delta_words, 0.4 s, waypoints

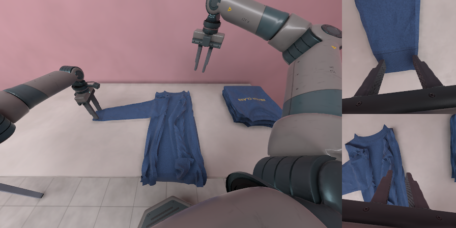R 156 272 603, -6 100 7, 92 8 -38, 32. L -466 515 508, 0 100 -1, 19 -1 -98, 65. Base. Head -24 46. Camera 1345, 0 72 69, 100 0 0

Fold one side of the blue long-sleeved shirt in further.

R right 0 L down 17 away 1 B500500500
